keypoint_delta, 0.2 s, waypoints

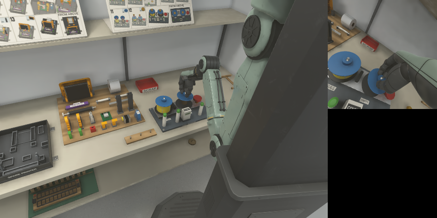R 150 635 849, 0 100 0, -34 0 94, 17, tips 19 37 148, 31 72 150, 8 74 150, -13 52 68. Base. Camera 747, 4 67 75, 100 -6 0

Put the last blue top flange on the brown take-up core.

R500499499502500497499500506t500499500i500501500m500501500r500500500 B500500500
